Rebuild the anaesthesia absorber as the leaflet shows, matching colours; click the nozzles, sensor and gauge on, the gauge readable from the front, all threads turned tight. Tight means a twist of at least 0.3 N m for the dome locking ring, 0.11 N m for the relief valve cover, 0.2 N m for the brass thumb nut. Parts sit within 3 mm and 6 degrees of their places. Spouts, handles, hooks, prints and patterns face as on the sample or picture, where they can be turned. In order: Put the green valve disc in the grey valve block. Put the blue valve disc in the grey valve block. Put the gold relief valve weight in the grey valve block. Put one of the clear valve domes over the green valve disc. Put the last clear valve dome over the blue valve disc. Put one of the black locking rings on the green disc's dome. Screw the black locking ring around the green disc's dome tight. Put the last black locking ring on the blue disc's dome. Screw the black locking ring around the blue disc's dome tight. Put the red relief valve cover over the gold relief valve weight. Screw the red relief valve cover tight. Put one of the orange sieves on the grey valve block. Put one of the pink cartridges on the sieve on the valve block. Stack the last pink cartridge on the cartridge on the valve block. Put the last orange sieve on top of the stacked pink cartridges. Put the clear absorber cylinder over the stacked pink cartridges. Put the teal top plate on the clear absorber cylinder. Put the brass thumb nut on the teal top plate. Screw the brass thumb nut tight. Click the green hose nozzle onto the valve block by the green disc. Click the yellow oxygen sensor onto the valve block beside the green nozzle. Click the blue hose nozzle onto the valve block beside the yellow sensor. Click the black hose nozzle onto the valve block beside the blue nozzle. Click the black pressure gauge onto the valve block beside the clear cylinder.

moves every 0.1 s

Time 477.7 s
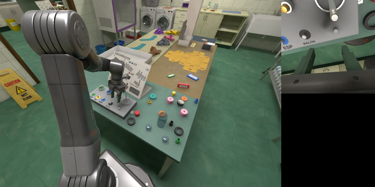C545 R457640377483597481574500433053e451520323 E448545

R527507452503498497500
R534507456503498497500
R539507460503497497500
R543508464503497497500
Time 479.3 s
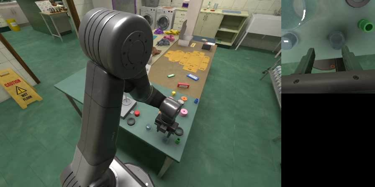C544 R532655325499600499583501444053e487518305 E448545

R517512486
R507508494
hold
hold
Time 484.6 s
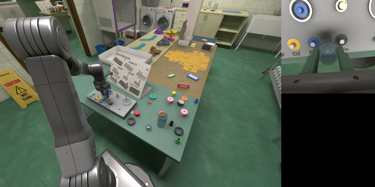C545 R433646396500600499584499446035e436524327 E448545

R470497546
R471496547
R473496547
R476499545
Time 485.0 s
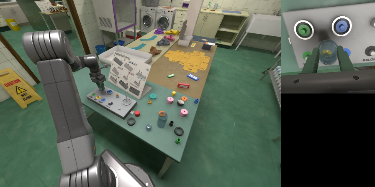C545 R422645414501600500585499447035e429535338 E448545

R480502541
R485506531
R491507520
R496505509
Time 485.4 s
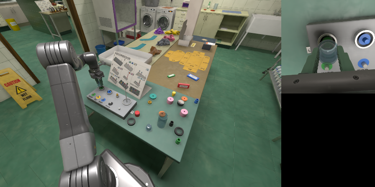C545 R415648429500600500585500447035e425546347 E448545

hold
hold
hold
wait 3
R501498497
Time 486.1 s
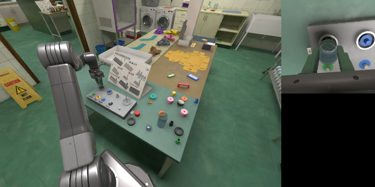C545 R415648429500600500585500447035e425546348 E448545

hold
hold
hold
R500507499
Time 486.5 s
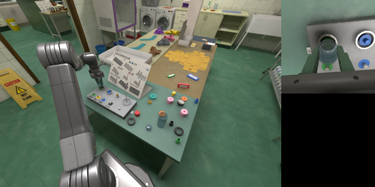C545 R415648429500600500585500447035e425546347 E448545

R500515499
R500516499
R500511499
hold
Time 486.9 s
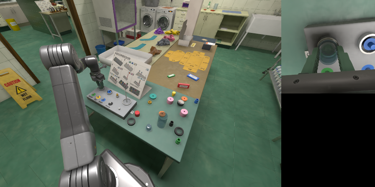C545 R415655429500600500585500447035e425549349 E448545

R500501498
hold
R500499499
hold
R500500499
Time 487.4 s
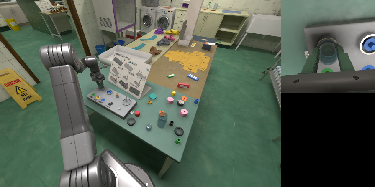C545 R415655429500600500585500447035e425549349 E448545

R500501498
R500501498
hold
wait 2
R501499499500499500515
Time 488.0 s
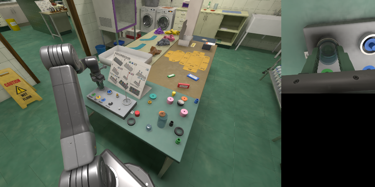C545 R415655429500600500585500447035e424549350 E448545

hold
hold
hold
R500494499
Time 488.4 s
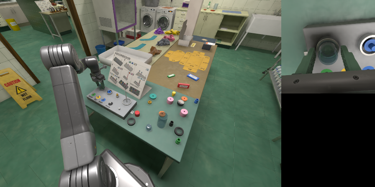C545 R415655429500600500585500448050e425549350 E448545

R500486499
R501473498500501501503
R503460496
R513460487500502500500
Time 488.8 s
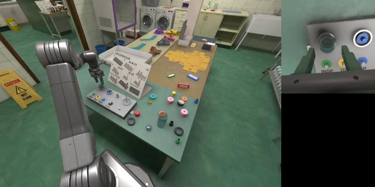C545 R416643428499600500585500447053e426544346 E448545

R527473474500504499500
R537487466500505500500
R541495462500504500500
R542499461500504500500
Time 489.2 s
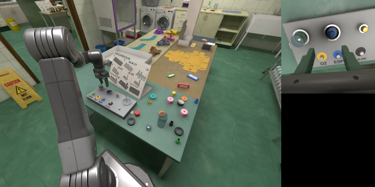C545 R432638414500600500581500441053e434532336 E448545

R542499461500504500500
R542499462500504500500
R542499462499504499500
R542500461499505499500
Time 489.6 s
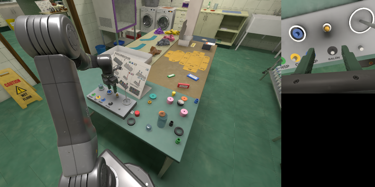C545 R450638398500600500577500436053e443523326 E448545

R542500461500505500500
R542499461500504500500
R542499462500504499500
R542500462500504499500
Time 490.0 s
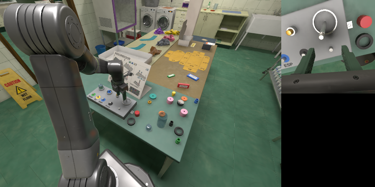C545 R468638382500600500573500431053e451517317 E448545

R541500462500504500500
R541503462499504500500
R541507462499504499500
R541511462500505499500
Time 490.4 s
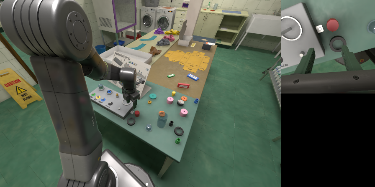C545 R485640366500600500569500427053e458514309 E448545

R540514463500505499500
R540515464500504500500
R539516464500504500500
R537518465500504499500
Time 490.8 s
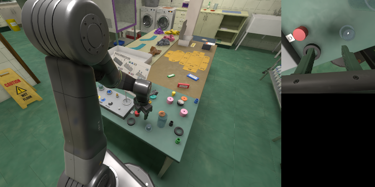C545 R502647350499600501563501423053e467514307 E448545

R533522469499504499500
R524524478499503499500
R512523489500502499500
R503516496
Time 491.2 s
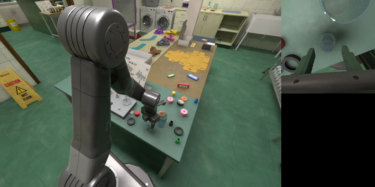C545 R511657343500600500560500420053e476517312 E448545

R500507499
hold
R499499500500501500500
hold
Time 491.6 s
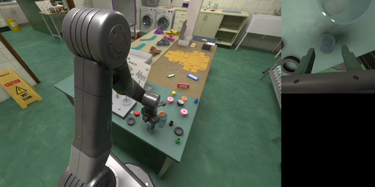C545 R511658343500600500560500420053e477518313 E448545

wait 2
R499500500
R498500500
R498500501
hold
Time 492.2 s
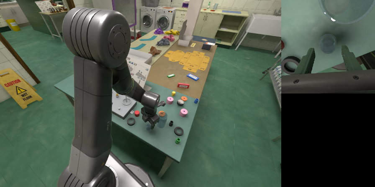C545 R511658343500600500560500420053e477518313 E448545

hold
hold
R499509499
R499519499
R500523500
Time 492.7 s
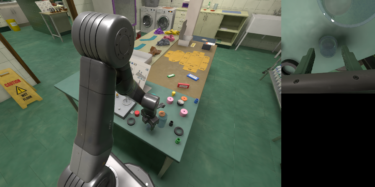C545 R511663343500600500560500420053e478521317 E448545

R500521500
R499513499
hold
hold
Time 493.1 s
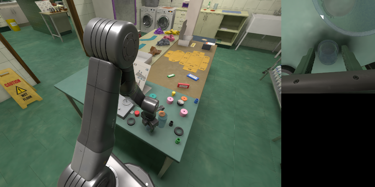C545 R511668343500600500560500420053e481524322 E448545

R499499499500500500479
hold
hold
hold
hold
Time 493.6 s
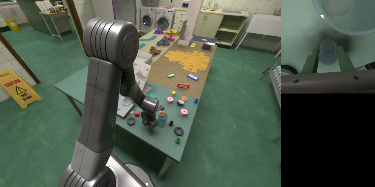C545 R511668343500600500560500420036e481524322 E448545

hold
hold
R499499500500500500495
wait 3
R498492500500499500504
R494484502
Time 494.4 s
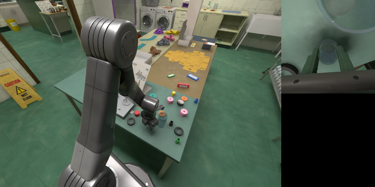C545 R510666343500600500560500420035e480523321 E448545

R482479506500495499500
R469478511500489500500
R459480515500486500500
R455483519500485500500
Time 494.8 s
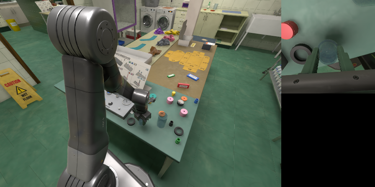C545 R497657349501600500572499431035e470518315 E448545

R454485522500484500500
R455486524500484501500
R456486526500484501500
R457486528500484501500
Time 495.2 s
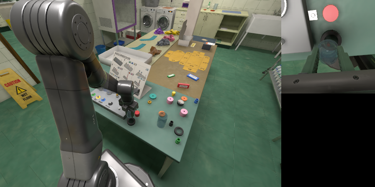C545 R480652358501600500585499447035e458515313 E448545

R458486530501484501500
R459487532501485501500
R461487534500485500500
R463488536500484500500
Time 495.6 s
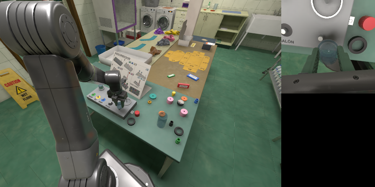C545 R461646374501600500596499471035e450516315 E448545

R465490538500484500500
R467494539500484501500
R468497541501484501500
R470500543501485500500
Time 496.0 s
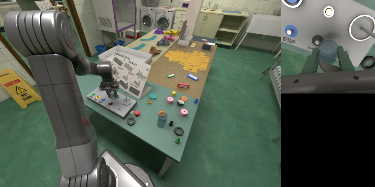C545 R447644391500600500600500494035e443521322 E448545

R472502544501485500500
R475503545500484500500
R479503543500485501500
R481505539501486501500
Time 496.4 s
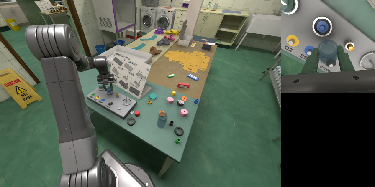C545 R437645410500600499599500517035e438530335 E448545

R487507528501490500500
R492508517501494500500
R497505508501497500500
hold
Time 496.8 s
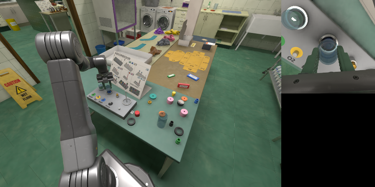C545 R434648417500600500597500525035e435536341 E448545

hold
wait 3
R501499498
hold
R501498498
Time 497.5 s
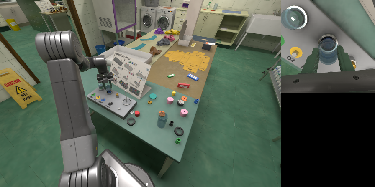C545 R434648417500600500597500525035e435536341 E448545

hold
hold
R500507498
R500515498
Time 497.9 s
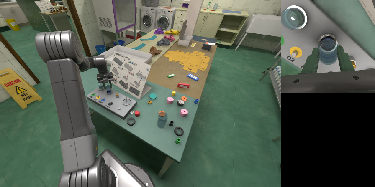C545 R434649417500600500597500525035e435536341 E448545

R500516498
R500511499
R500505499
hold
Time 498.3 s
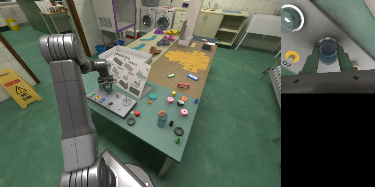C545 R434655417500600500597500525035e434539344 E448545

hold
R500500499
R500501499
R500501499
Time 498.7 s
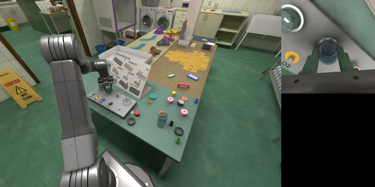C545 R434655417500600500597500525035e434539344 E448545

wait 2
R501499498500500500515
hold
R500499499
hold
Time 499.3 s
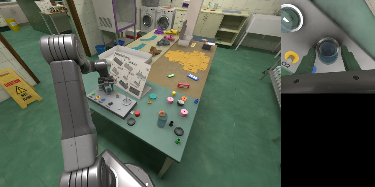C545 R434655417500600500597500525050e434539344 E448545

R500498499
R500490499
R502481498500500500525
R506469495
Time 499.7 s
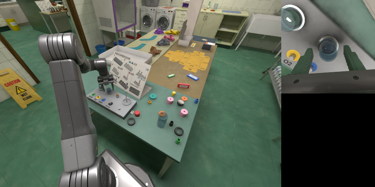C545 R435652417500600500597500525071e435537342 E448545

R513462491500499500500
R524463483500497500500
R534468477500496500500
R539471474500496500500
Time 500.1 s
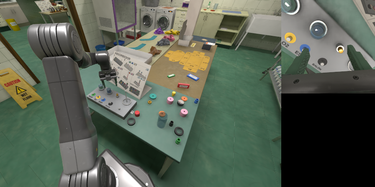C545 R444637411500600500596500529075e441528333 E448545

R541472473500496500500
R541473473500496500500
R541475473499496500500
R542480472499496500500
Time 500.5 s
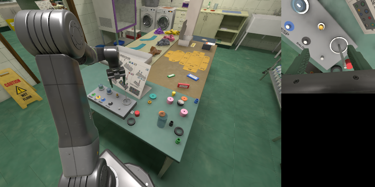C545 R459627401500600501594500534075e449519321 E448545

R544487471500496499500
R545495470500496499500
R545501470500496500500
R545506470500496500500
